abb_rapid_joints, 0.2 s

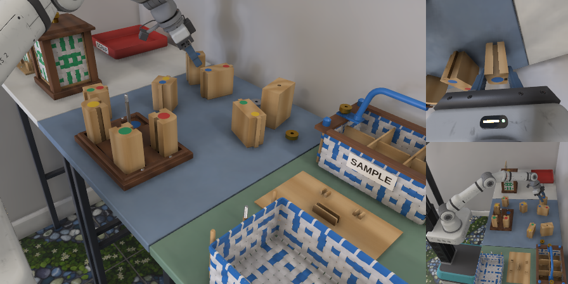R joints -32 59 52 -29 53 67, 775 345 75, 47 -17 -87, 34 94 0, 44. Torso joints 421. Base. Camera 164 -538 517, 50 65 -57, 80 -60 2
MoveAbsJ [-32.1,58.9,52.2,-29.4,53.3,66.6], vmax, fine, tool0;
g_MoveTo 43.5;
Set_torso [421.2];
Set_base [0.0,0.0,0.0];

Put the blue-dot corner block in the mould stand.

MoveAbsJ [-32.1,56.9,51.6,-28.6,55.5,65.2], vmax, fine, tool0;
g_MoveTo 34.5;
